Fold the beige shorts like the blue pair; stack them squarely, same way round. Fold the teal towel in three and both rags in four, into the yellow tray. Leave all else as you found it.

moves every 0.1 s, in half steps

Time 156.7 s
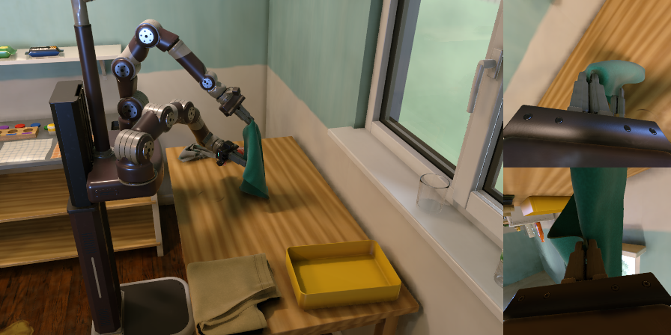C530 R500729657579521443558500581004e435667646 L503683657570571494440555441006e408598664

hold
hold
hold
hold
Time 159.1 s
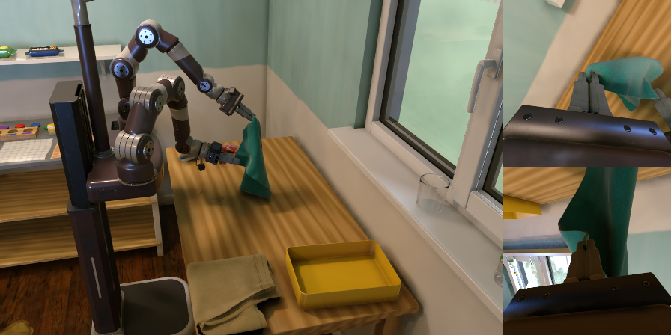C530 R492723649595530494504505600004e428640636 L505681663580560498447568449006e408599665

R502478477497472503500 L502492508505500495500
R502478477495472504500 L504490507505502495500
R502476477495470504500 L507490509506502492500
R504474478494472502500 L505490511506500492500
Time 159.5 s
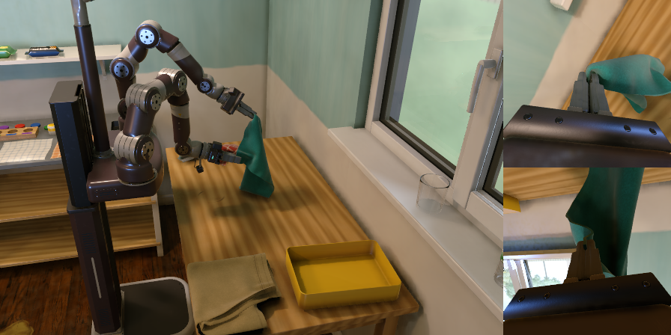C530 R492718645593533514482508598004e432632627 L506679665582557499450572452006e408599666

R506472477492474500500 L505488511507500494500
R512468478487476498500 L508486512507502494500
R518466476484478496500 L510484514508502491500
R525462478482478495500 L512482513508500491500
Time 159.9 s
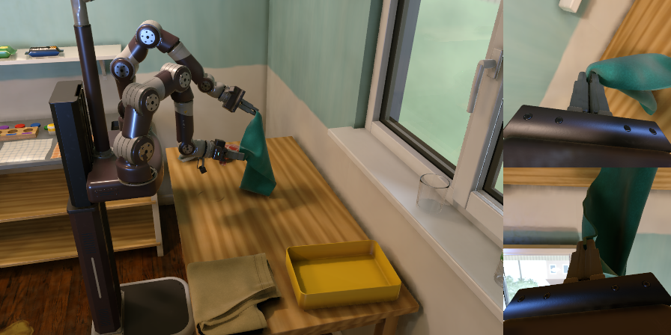C530 R496711640590534528465519592004e436624617 L509676668585552501453577456006e408599666

R531458479481478493500 L514480513508500491500
R536456479483478492500 L514478513508502491500
R539452483484478494500 L514478513508502491500
R537454485484480494500 L514478513508502491500
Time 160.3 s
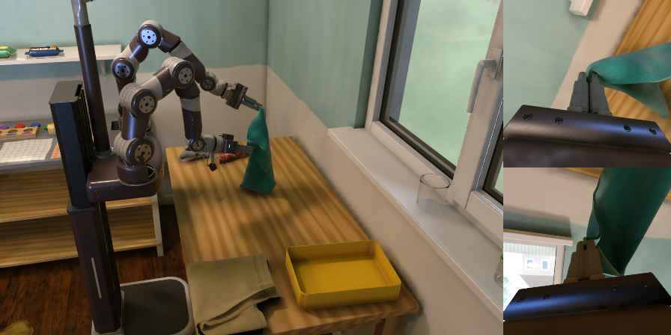C530 R503703636587533537453531583004e441616605 L512673671588548503457581461006e409599667

R535454486483480492500 L514478513508502491500
R532454489481484491500 L513478511508500491500
R531454491480488489500 L513480509509500493500
R531452491482490488500 L513478509509500493500
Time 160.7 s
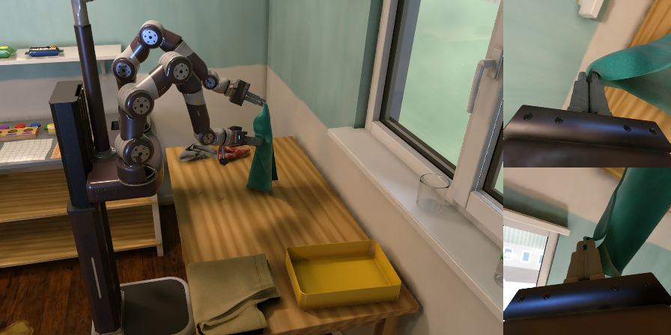C530 R512692633584533543446547569004e440609595 L516668673590542505462586467006e410600667

R533452493482492487500 L515478508506500492500
R535452492480494487500 L515480508506502492500
R533452493480494487500 L515480508507502494500
R532452495482494487500 L514478506507500494500
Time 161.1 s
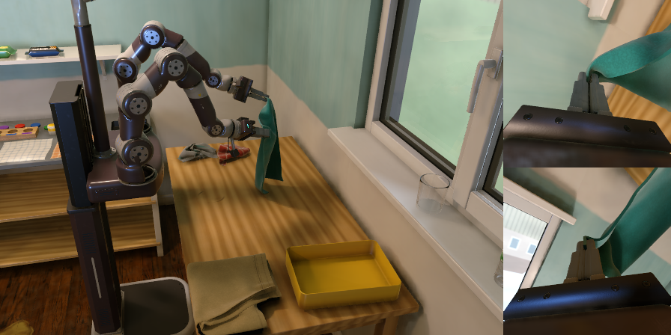C530 R520682631585531543448563558004e438605591 L520664675592537506466589471006e411600668

R534450496481494485500 L514478506506500492500
R532452497481494485500 L514478506506502492500
R531452500482494487500 L514480506507502494500
R532452501480494487500 L517480508507500494500
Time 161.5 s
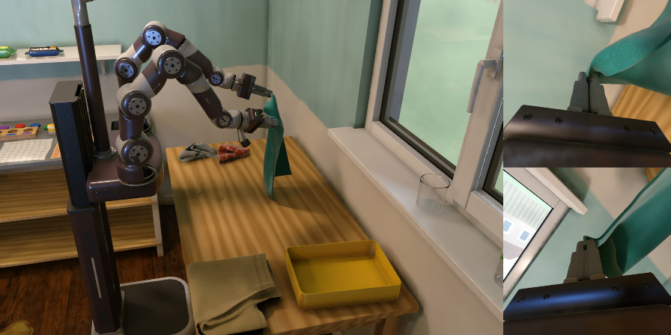C530 R528671631586528542453576545004e436602588 L524660677594533507470592476006e413600668

R530452502477494486500 L517478508507500494500
R530454502477494484500 L514480506507500494500
R530456504477494484500 L514480506507500494500
R530454504475494486500 L516482506507500494500
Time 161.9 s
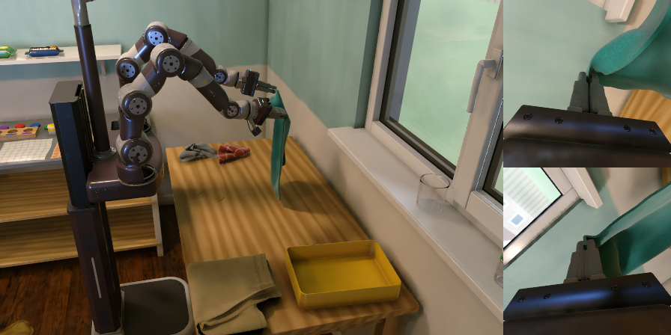C530 R535662632587526541460587529004e436601587 L528656678595528509474594480006e415601669

R528456504475496486500 L516482506507502494500
R526458505477496486500 L514482504505502495500
R522464504482496487500 L511486503505500496500
R515474502485496492500 L509488502505500496500
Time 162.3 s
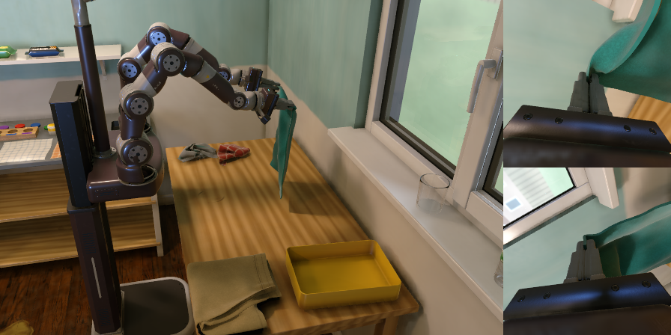C530 R541654633588525540468594513004e436600587 L531653679596525509476596485006e417602669

R509482502490498494500 L504492501
R504488501495500495500
L498496501
hold
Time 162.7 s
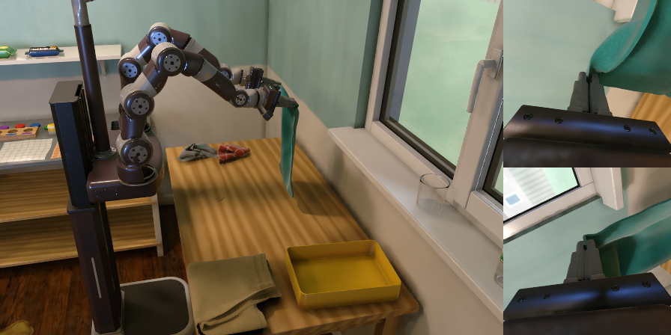C530 R542652633589524539470595509004e436600587 L532652680597524509477596485006e417602669

R496498499
hold
hold
hold
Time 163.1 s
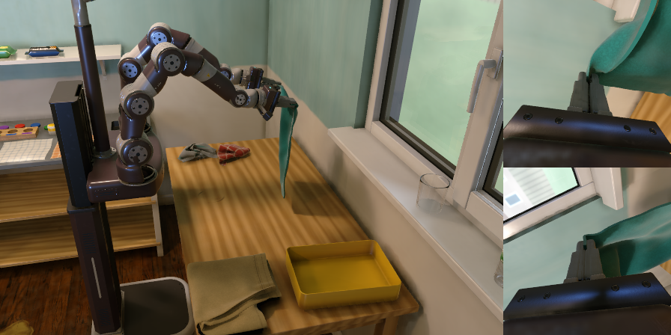C530 R542652633589524539470595509004e436600587 L532652680597524509477596485006e417602669

R496498501 L496498499
hold
hold
hold
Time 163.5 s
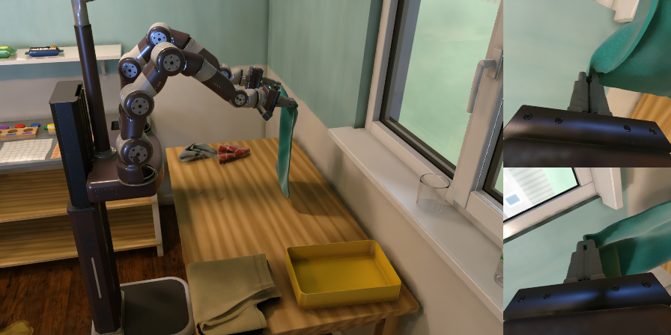C530 R542652633589524539470595509004e436600587 L532652680597524509477596485006e417602669

hold
hold
hold
hold
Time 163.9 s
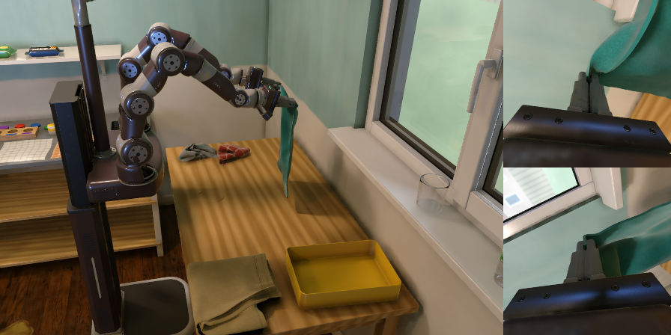C530 R542652633589524539470595509004e436600587 L532652680597524509477596485006e417602669

hold
hold
hold
hold
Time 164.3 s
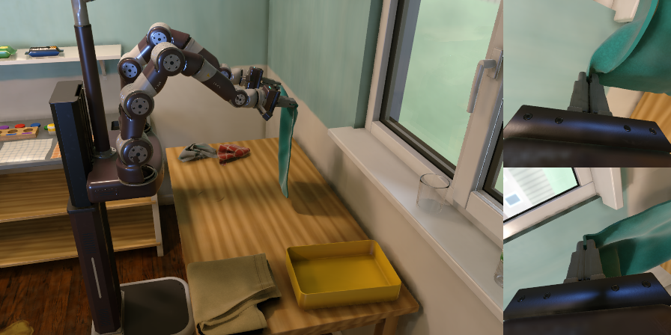C530 R542652633589524539470595509004e436600587 L532652680597524509477596485006e417602669

hold
hold
hold
hold
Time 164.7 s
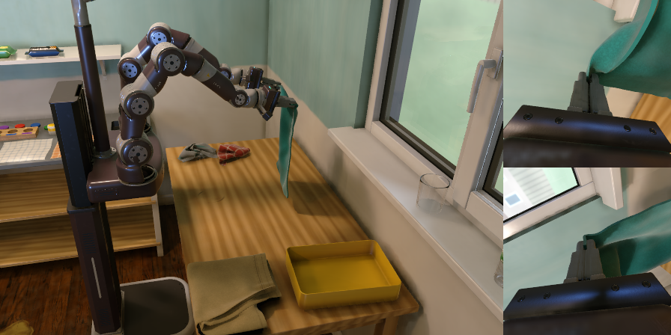C530 R542652633589524539470595509004e436600587 L532652680597524509477596485006e417602669

hold
hold
hold
hold
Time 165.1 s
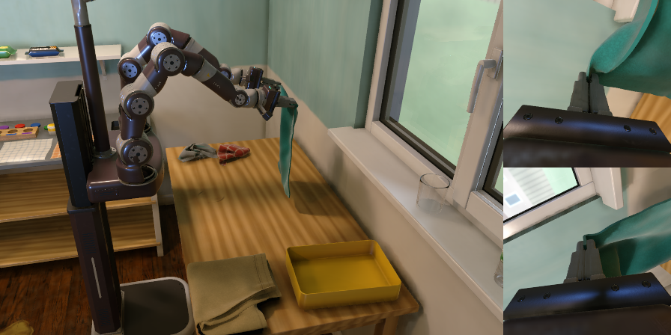C530 R542652633589524539470595509004e436600587 L532652680597524509477596485006e417602669

hold
hold
hold
hold
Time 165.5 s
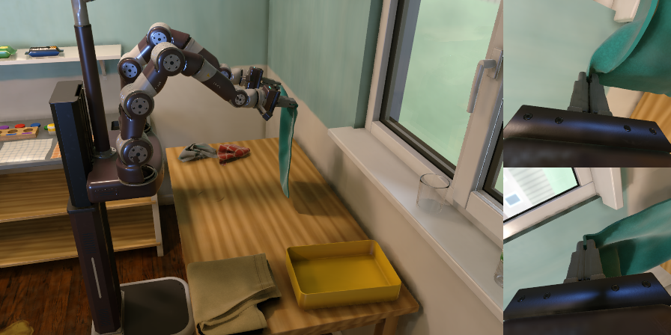C530 R542652633589524539470595509004e436600587 L532652680597524509477596485006e417602669

hold
hold
hold
hold
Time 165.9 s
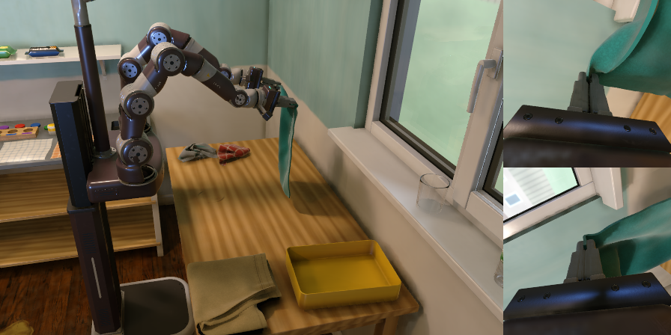C530 R542652633589524539470595509004e436600587 L532652680597524509477596485006e417602669

hold
hold
hold
hold
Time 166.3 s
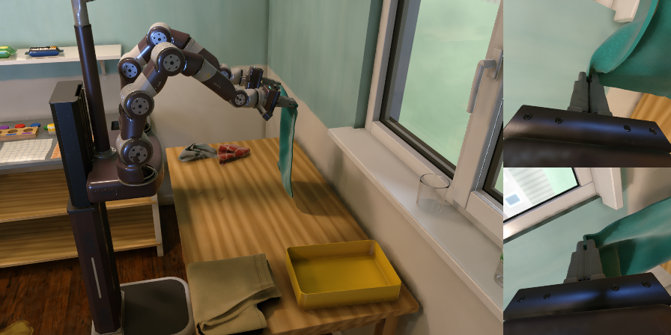C530 R542652633589524539470595509004e436600587 L532652680597524509477596485006e417602669

hold
hold
hold
hold
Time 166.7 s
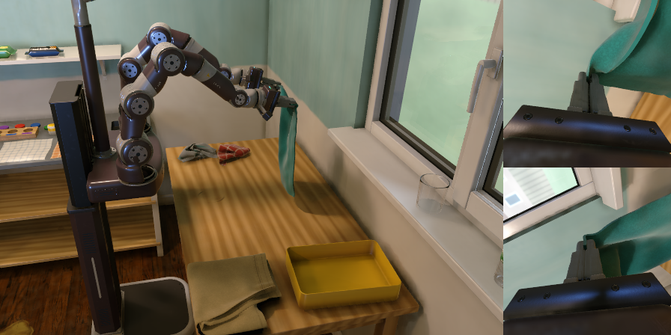C530 R542652633589524539470595509004e436600587 L532652680597524509477596485006e417602669

hold
hold
hold
hold
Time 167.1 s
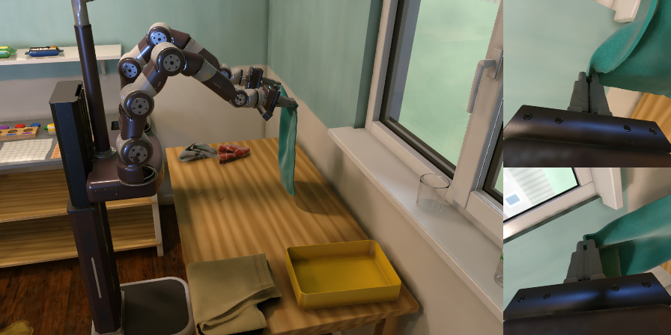C530 R542652633589524539470595509004e436600587 L532652680597524509477596485006e417602669

hold
hold
hold
hold
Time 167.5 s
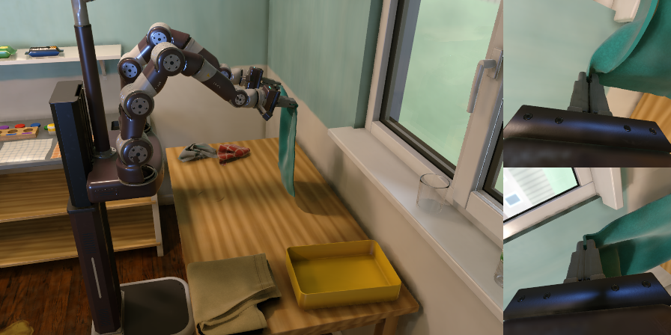C530 R542652633589524539470595509004e436600587 L532652680597524509477596485006e417602669

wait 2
R504500499 L502504501
R510504499 L509512504
R518510499498500499500 L516524506502500499500
R522518498 L519534507
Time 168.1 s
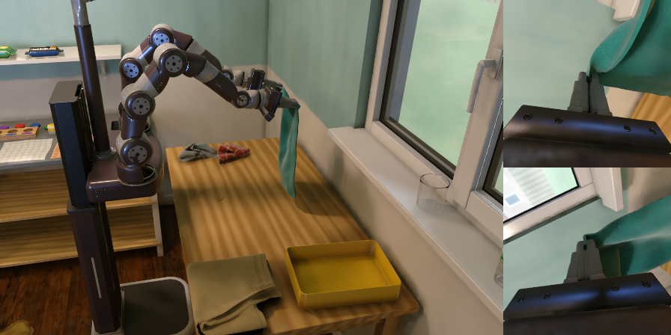C530 R544654633589524539470595508004e439601588 L534656680597524509477596486006e420604670

R520524496497502497500 L517542510
R517532495495504497500 L513548509502498499500
R510538493 L505552509502498501500
R502544491496502501500 L498554507501498504500
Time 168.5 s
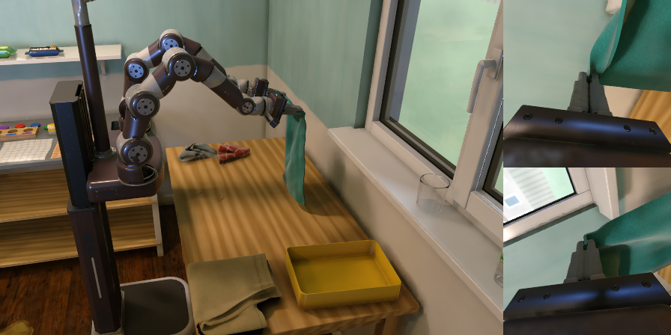C530 R549661632590524537471596506004e444605590 L538666682596525510477596487006e427609671

R495550491495502505500 L493554504499500504500
R490550493496500507500 L488550501500500506500
R477546492498500507500 L477546498500500508500
R464542491498500509500 L465540493498500509500
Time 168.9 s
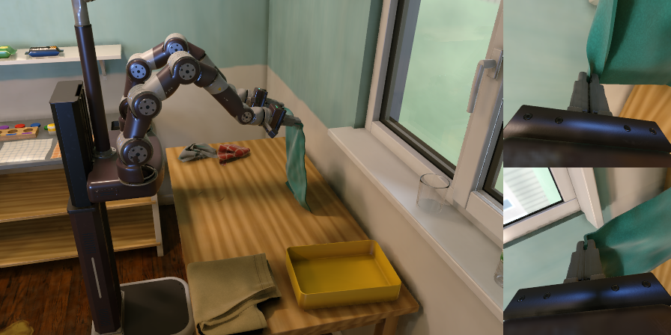C530 R548671631589529536467594504004e447608591 L536676683595529510473595486006e431612671

R453536488496500509500e496502501 L453534488498500509500e495492497
R446534486496498509500e482494495 L446534486498500509500
R447534488496498509500e484498496 L447534488498500509500
R451538489496498509500e489500499 L451538489499500511500
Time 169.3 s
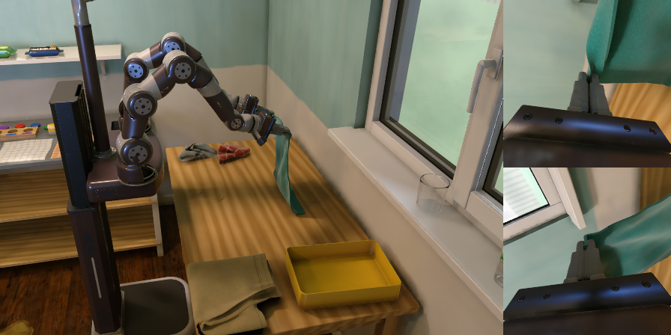C530 R536680628586536536461592502004e444607590 L524686681593536510466593485006e428611671

R456538490498498509500e496500499 L456538490498502509500
R458538491498500509500e498502499 L458540491498502509500
R458540491498500509500e499502502 L458540491498500509500
R458538491498498509500 L457540489498500509500
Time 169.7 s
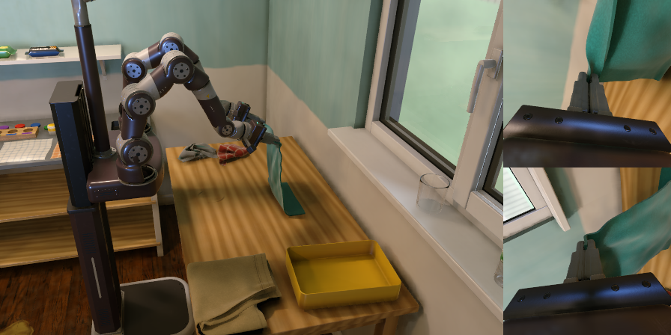C530 R527689626583542536455589501004e443607590 L515695679590542509459590484006e427611670

R457540489498498509500 L457540489496500509500
R457542489496498509500 L458540491496500509500
R457540489496500509500 L460540491498502509500
R460540491498500509500 L460540491498502507500
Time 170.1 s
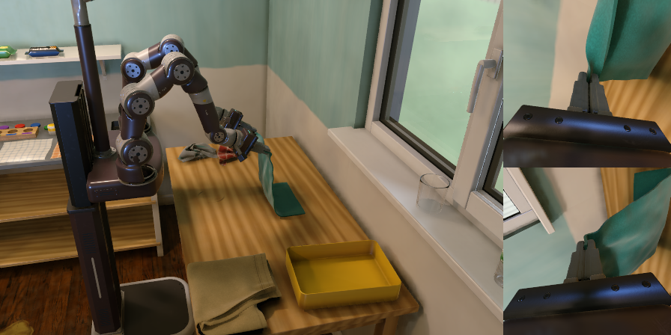C530 R518698624580548536449586499004e443608591 L506704677587548507454587483006e427613670

R460540491498498509500 L458540491498500507500
R457540489498498509500 L458540491498500509500
R457540489498498509500 L457540489498500509500
R457540489498500509500 L458540491498500509500
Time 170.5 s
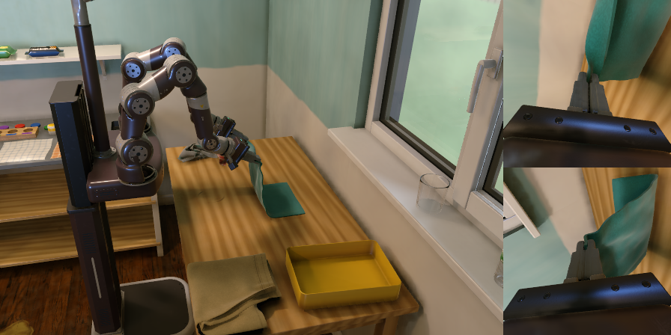C530 R509708622576553536444583497004e444611592 L498713675584553507449584482006e429616670

R458540491498500509500 L458542491498502509500
R458540491496498509500 L458540491498502509500
R457540489496498509500 L458540491498500509500
R459538489498498509500 L457540489498500509500
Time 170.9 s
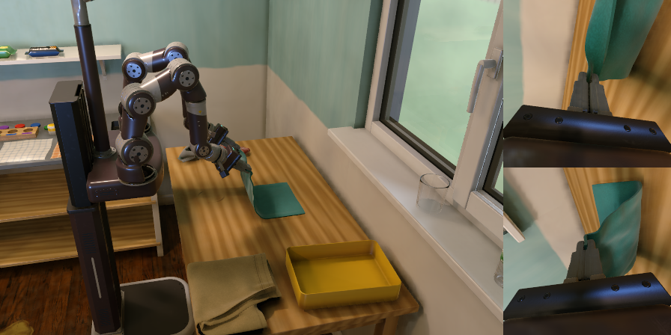C530 R500717620572559536438579496004e446615594 L489722673581559505443580481006e431620669

R457540489498498509500 L457540489498500509500
R457540489498498509500 L458540491496502509500
R458540491496500509500 L458540491496502509500
R458540491497500511500 L457540489498500509500e519528495
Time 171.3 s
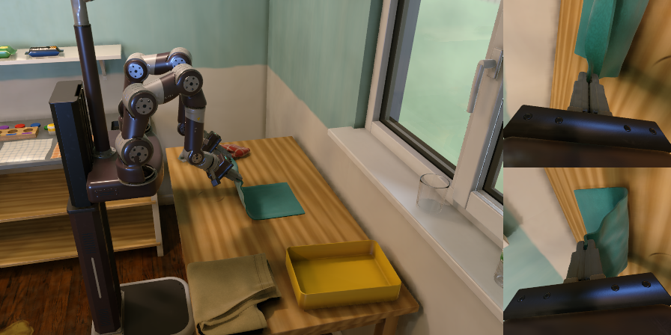C530 R491726618568564536433574494004e449620596 L480732671576564503437575480006e434626669

R457540489497498511500 L457540489498500509500e522528496
R459538489498498509500 L458540491499502511500
R462536490498498509500 L460536493499502511500
R467530493498498509500 L467530493498500507500
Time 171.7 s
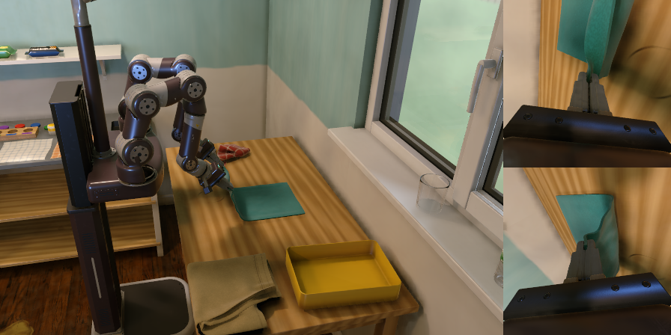C530 R483735616563569535428569492004e451626599 L471740669572570502432570480006e438632668

R474522495498500507500 L475522493497500505500
R482514495499500504500 L480514495499500504500
R491506496 L489506499
L496502499
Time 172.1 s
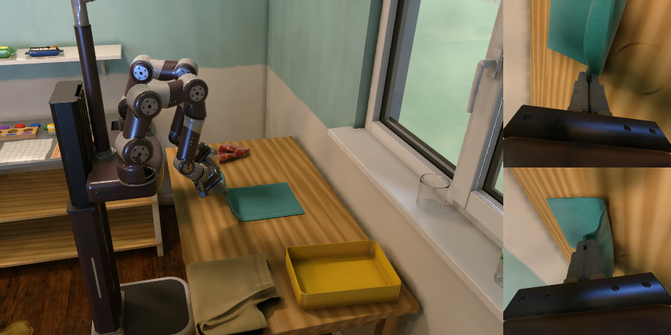C530 R479739615560572535426566491004e452629600 L467744668570572502430568479006e439635668

hold
hold
hold
hold
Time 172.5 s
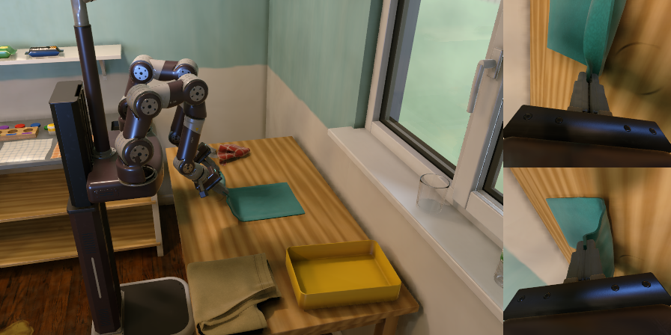C530 R479739615560572535426566491004e452629600 L467744668570572502430568479006e439635668

R502500501497500503500 L504500501499500504500
R509502502495500505500 L511500503500500508500
R515504502493502510500 L518502505501500512500
R521506502492502515500 L522506504500500515500
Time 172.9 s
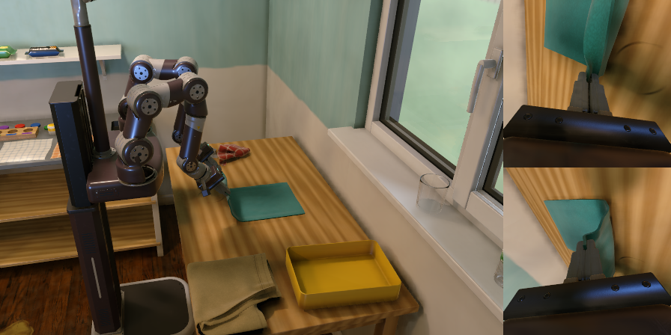C530 R481739616557575532423563490004e452627600 L470745669565576502426564480006e440633668

R526510503488502518500 L524508506499498519500
R528512504487502518500 L527510507500498523500
R528512504488502518500 L527510507500500523500
R528512504490500517500 L525512507500500521500
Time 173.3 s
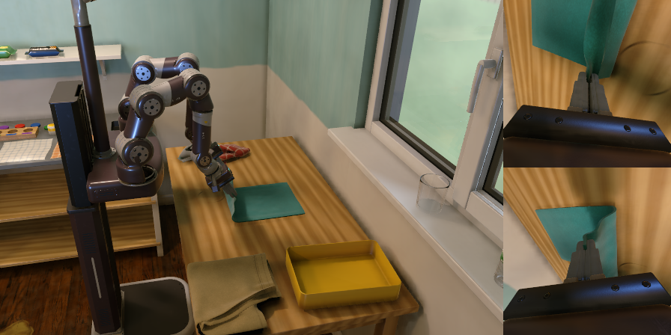C530 R487742616549584525416553486004e454624599 L475747670555584502418554479006e441629669

R528514504490500517500 L523514506500500521500
R527518507490500517500 L524516506499500519500
R526520505490500517500 L523516506499500519500
R526520505490500517500 L523516506500500521500
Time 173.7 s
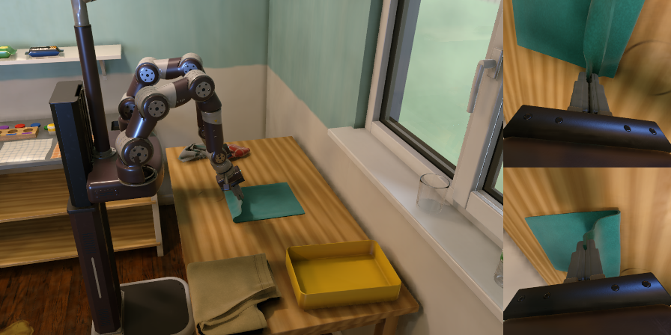C530 R494747617536592518410539482004e458626600 L481751671540592501410539479006e445630670

R524520506490500517500 L520516505500500521500
R524520506490500517500 L518516503499500519500
R520518505492500517500 L515514502501500516500
R516514504496500514500e509512504 L515510502499500513500e530510502
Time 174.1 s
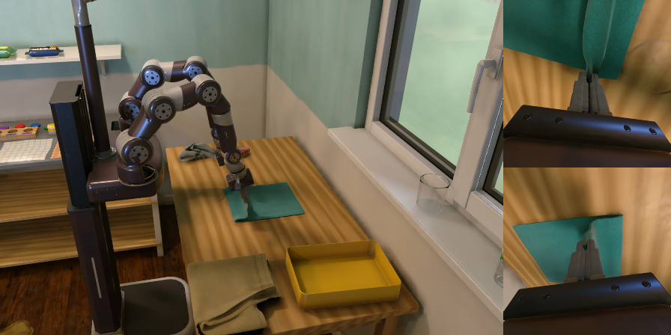C530 R500752618523597511405525480004e463630601 L486755672526597501406525479006e449634670

R516512504494500510500 L513508502499500511500
R515516502494500510500 L512510505499500513500
R515518502493500512500 L511512503498500515500
R516516504494500514500 L513512501498500515500
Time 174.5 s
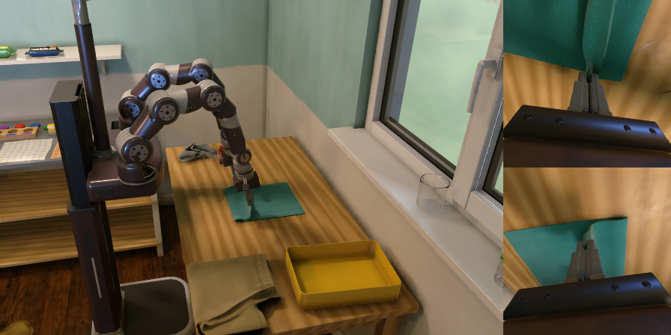C530 R503755619516598507404517479003e466635602 L489758673517599501404517478006e454636671

R520518505494500516500 L515514502498500515495
R523522506492500517500 L516516506499500519500
R523524506493500519500 L516516506500500521500
R523524506493500519500 L518518505500500521500
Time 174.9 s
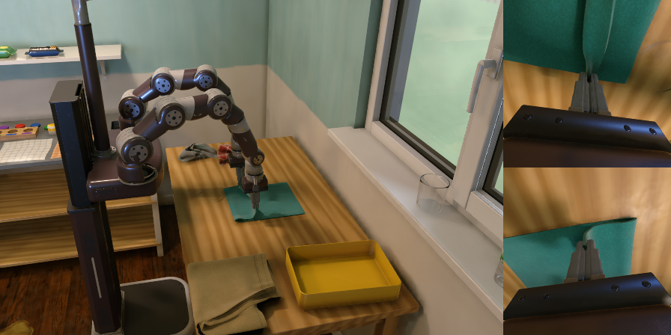C530 R509760620501600500402501478003e472644604 L493762674501600500402501478004e458643672

R523524506493500519500 L518518503498500521500
R523524506493500519500 L516518504497500520500
R520520505492500517500 L514516504499500517500
R516516504494500514500 L511512503500500515500
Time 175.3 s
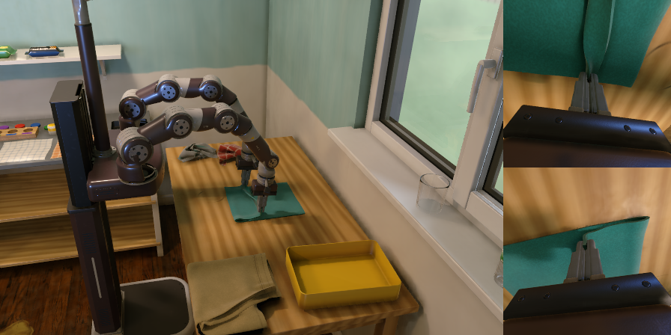C530 R514766621487599494403486479003e476657605 L497766675486599498403486478004e462654673

R511512503496500509500 L506508500499500513500
R507508502498500507500 L504504501498500509500
hold
R498500501
